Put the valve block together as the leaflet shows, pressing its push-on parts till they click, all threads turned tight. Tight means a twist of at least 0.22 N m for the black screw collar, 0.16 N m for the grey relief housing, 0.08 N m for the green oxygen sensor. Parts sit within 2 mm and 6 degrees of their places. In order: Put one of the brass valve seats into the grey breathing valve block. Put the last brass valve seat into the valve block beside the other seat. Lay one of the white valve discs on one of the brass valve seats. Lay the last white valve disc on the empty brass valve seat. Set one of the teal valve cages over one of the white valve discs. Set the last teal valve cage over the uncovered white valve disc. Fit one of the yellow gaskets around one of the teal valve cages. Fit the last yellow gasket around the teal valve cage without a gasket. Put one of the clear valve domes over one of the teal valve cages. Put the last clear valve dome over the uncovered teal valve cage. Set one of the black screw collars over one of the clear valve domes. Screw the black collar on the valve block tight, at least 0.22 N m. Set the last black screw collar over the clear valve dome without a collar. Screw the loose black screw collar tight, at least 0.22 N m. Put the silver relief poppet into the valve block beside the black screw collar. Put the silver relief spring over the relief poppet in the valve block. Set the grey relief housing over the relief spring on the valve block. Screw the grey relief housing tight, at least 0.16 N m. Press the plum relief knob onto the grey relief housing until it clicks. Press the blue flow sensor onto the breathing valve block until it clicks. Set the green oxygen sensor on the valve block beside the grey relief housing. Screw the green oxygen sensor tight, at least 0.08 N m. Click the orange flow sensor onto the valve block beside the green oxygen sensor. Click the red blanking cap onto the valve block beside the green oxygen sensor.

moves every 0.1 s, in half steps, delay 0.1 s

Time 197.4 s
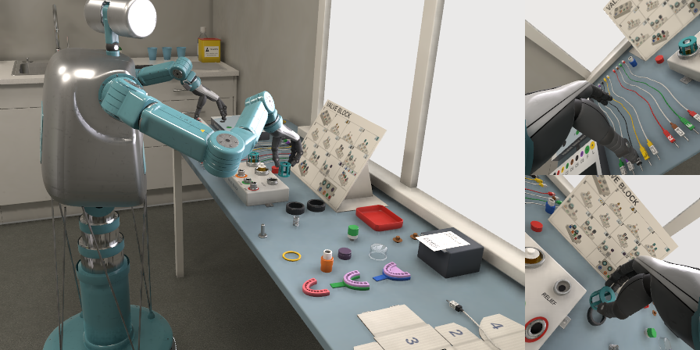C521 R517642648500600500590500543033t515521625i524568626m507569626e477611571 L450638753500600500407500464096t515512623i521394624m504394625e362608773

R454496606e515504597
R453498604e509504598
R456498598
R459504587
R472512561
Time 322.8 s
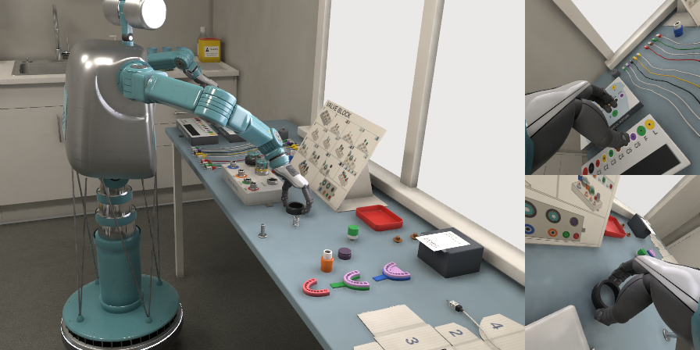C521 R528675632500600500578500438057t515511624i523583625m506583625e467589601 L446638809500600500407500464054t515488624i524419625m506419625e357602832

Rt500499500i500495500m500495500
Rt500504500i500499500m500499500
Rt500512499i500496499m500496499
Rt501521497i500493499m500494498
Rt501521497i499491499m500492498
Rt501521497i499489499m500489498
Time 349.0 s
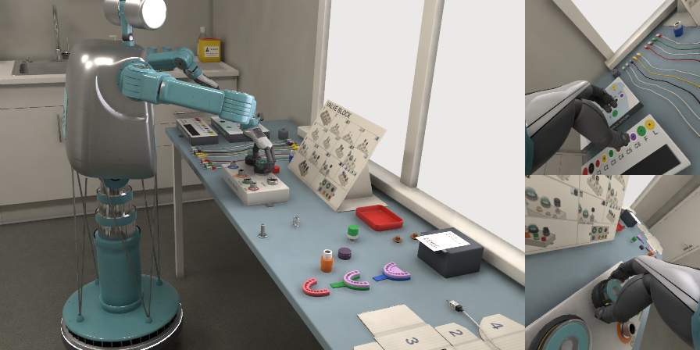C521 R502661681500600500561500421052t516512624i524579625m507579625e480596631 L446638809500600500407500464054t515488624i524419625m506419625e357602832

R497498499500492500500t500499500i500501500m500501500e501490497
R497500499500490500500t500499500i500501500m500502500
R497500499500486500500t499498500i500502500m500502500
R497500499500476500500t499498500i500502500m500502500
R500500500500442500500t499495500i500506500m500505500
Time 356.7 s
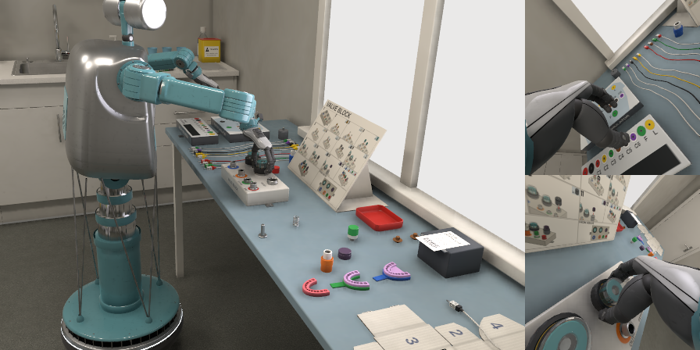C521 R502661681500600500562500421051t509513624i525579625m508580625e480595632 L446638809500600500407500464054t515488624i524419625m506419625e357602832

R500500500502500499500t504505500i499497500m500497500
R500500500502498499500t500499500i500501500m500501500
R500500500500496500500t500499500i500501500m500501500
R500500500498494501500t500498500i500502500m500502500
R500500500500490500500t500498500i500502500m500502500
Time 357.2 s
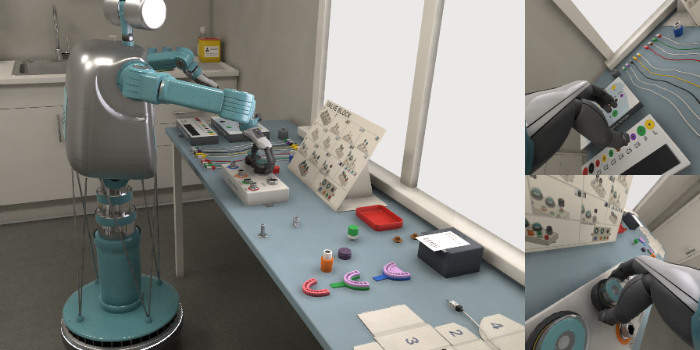C521 R502661681500600500565500424056t508511624i525581625m508582626e480595631 L446638809500600500407500464054t515488624i524419625m506419625e357602832

R500498500500486500500t501494500i500506500m500505500e500488491
R500488500500490500500t504496500i499505500m499504500
R500474500500496500500t505497501i499503500
R500458500e502474495
R500444496t503501500e503448496
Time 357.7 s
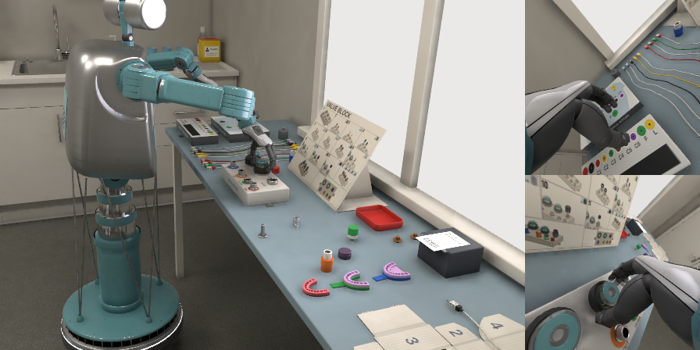C521 R502656681500600500570500428065t513506625i524586626m507586626e480591629 L446638809500600500407500464054t515488624i524419625m506419625e357602832

R501432481m499500500e498426480
R500428459e488442454
R501450428t501500500
R501482403
R500504394
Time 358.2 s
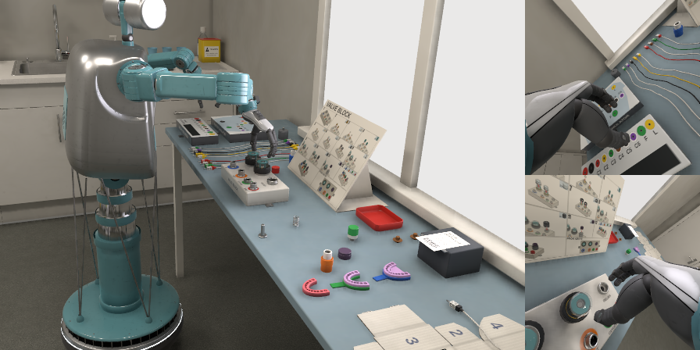C521 R502643667501600500570500428064t515507624i524586626m506586626e476580615 L446638809500600500407500464054t515488624i524419625m506419625e357602832

R500514394
R500518394
R501520392
R501518392
R500518394
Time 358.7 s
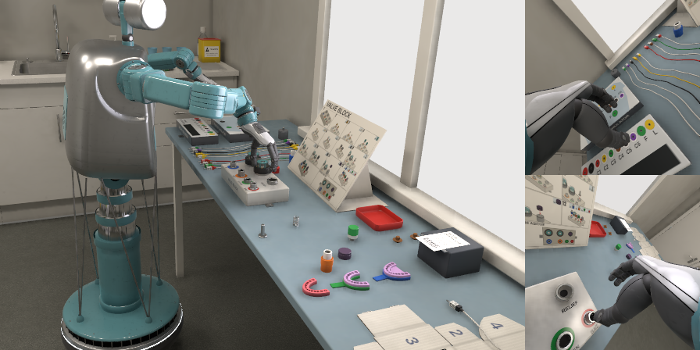C521 R502647639500600500570500429064t515507624i524586626m506586626e458584591 L446638809500600500407500464054t515488624i524419625m506419625e357602832

R500518394
R502518393
R502518393
R500516394
R499516393
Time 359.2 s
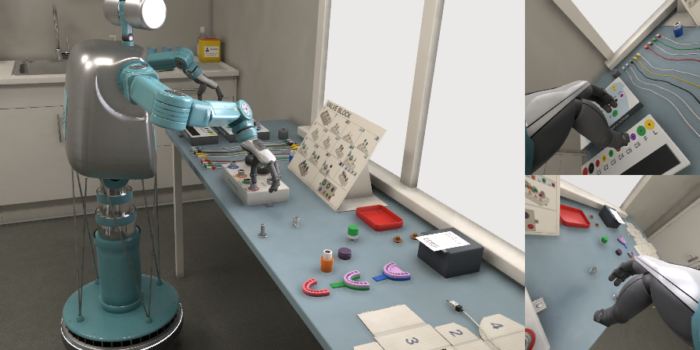C521 R502652612500600500570500429064t515507624i524586626m506586626e436586577 L446638809500600500407500464054t515488624i524419625m506419625e357602832

R500518394e426510475 Le500500500
R501520403e439512481
R502522418
R501524444
R501526469
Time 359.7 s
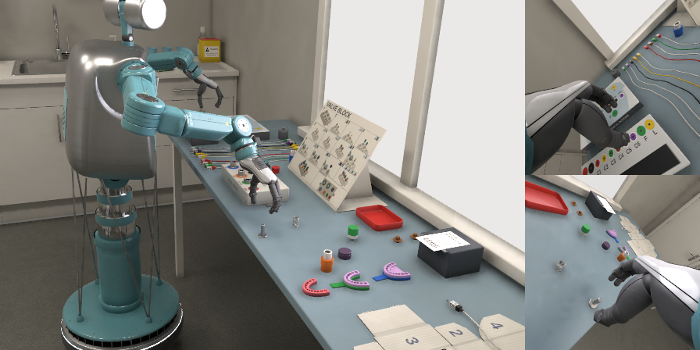C521 R502657589500600500570500429064t515507624i524586626m506586626e423588572 L446638809500600500407500464054t515488624i524419625m506419625e357602832

R500518488
hold
hold
R498500501
hold
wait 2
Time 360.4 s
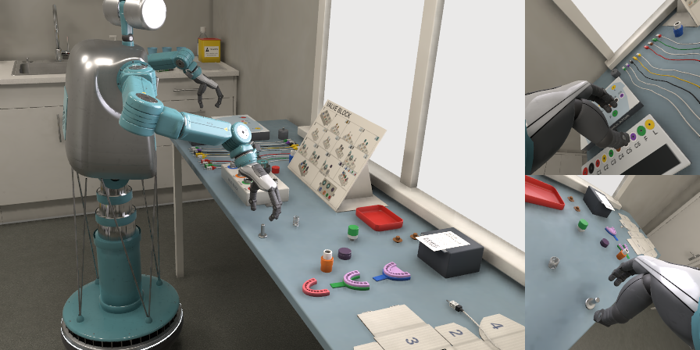C521 R502659587500600500570500428064t515507624i524586626m506586626e423588572 L446638809500600500407500464054t515488624i524419625m506419625e357602832

Rt500506500i500495500m500494500
Rt500511500i500489500m500489500
Rt500512500i500488500m500488500
Rt500511500i500488500m500487500
Rt500510500i500488500m500489500
Rt500509500i500494500m500494500
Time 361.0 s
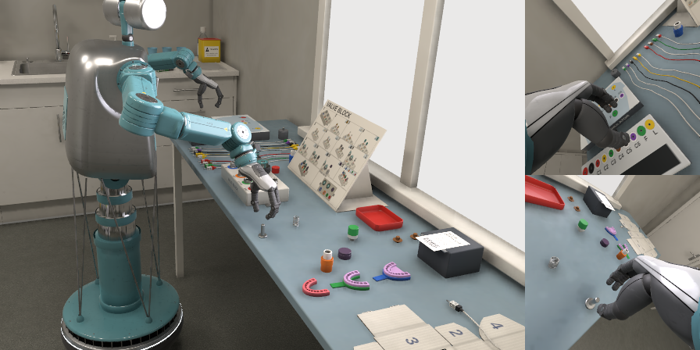C521 R502659587500600500570500428033t515522625i524570626m506569626e423588572 L446638809500600500407500464054t515488624i524419625m506419625e357602832

Rt500503500i500495500m500496500
Rt500504500
Rt500503499i500496499m500496499
Rt500502500i500499500m500499500
R500510500
R500528500m500501500
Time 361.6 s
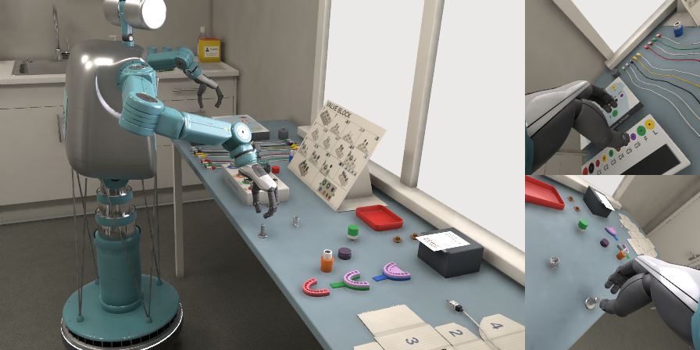C521 R502659587500600500570500428022t515528624i524565625m506564625e423588572 L446638809500600500407500464054t515488624i524419625m506419625e357602832

R500540500
R500542500
R500536500
R500528500
R500516500
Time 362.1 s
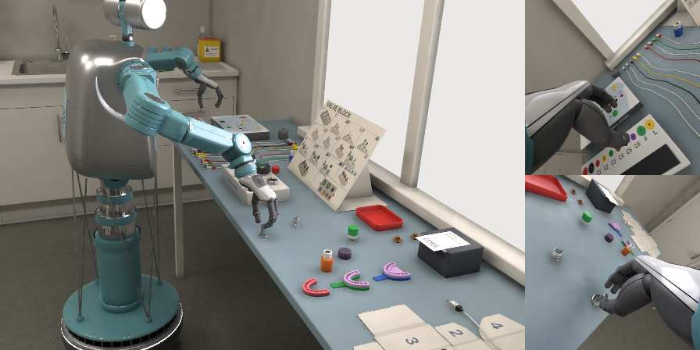C521 R502669587500600500570500428023t515528625i524565626m506565625e427588573 L446638809500600500407500464054t515488624i524419625m506419625e357602832

R500508500
hold
hold
hold
Rt500506500i500494500m500495500
hold
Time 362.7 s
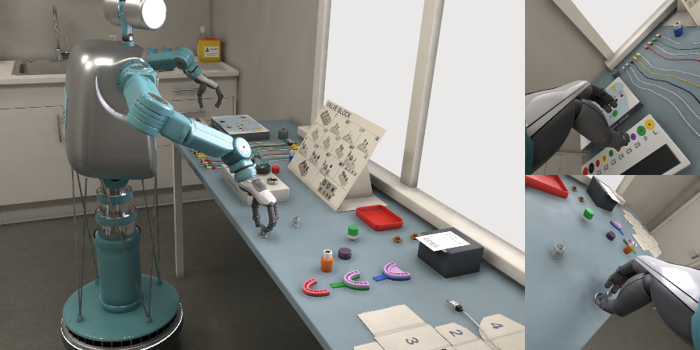C521 R502670587500600500570500428021t515529625i524564626m506564625e428588574 L446638809500600500407500464054t515488624i524419625m506419625e357602832

Rt500506500i500494500m500495500
Rt500505500i500493500m500495500
Rt500505500i500494500m500495500
Rt500505500i500493500m500495500
Rt500505500i500494500m500495500
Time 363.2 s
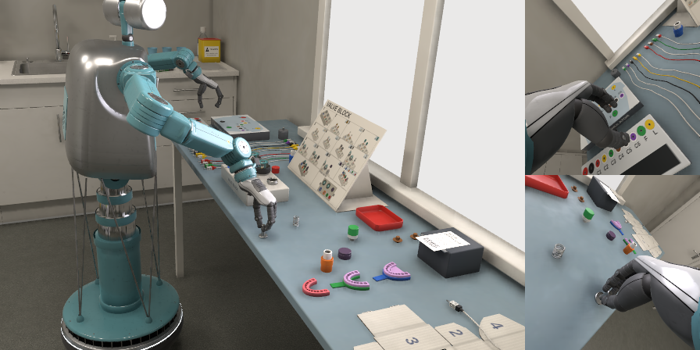C521 R502670587500600500570500428005t515536625i524555626m506557626e428588574 L446638809500600500407500464054t515488624i524419625m506419625e357602832

Rt500503499i499497499m500499499
Rt501507497i498496498m500498498
Rt501508497i499497498m500497498
Ri500500499m500498499
Rt502506498i500501499
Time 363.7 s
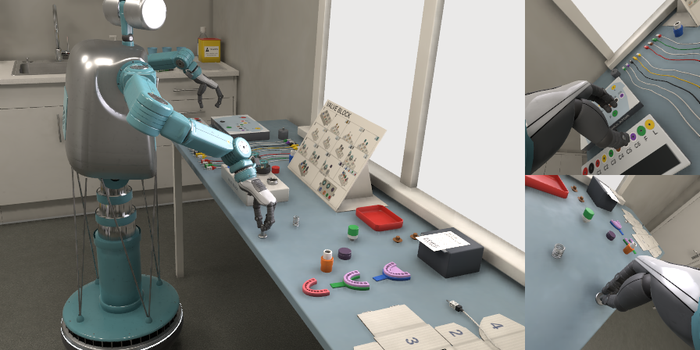C521 R502670587500600500570500428002t514537625i524551626m506556625e428588574 L446638809500600500407500464054t515488624i524419625m506419625e357602832

hold
Ri500501499
Ri500501499
R500498500
R500488500
R500474500
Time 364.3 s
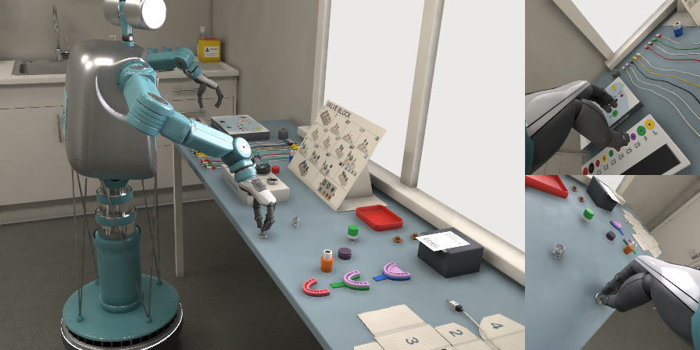C521 R502670587500600500570500428002t514536624i524551626m506556625e427588573 L446638809500600500407500464054t515488624i524419625m506419625e357602832

R500458500
R502442503
R503428521501494502500e478502494
R505422541501488502500e487504498
R509438569500482500500e511502503
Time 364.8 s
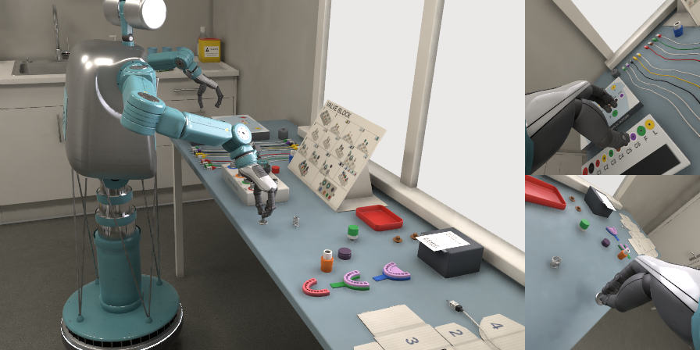C521 R502656590500600500572500430002t514536624i524551626m506556625e422588572 L446638809500600500407500464054t515488624i524419625m506419625e358602832

R510462591500478500500
R512484603500476500500
R512492608500476500500
R512496608500476500500
R512496608500476500500
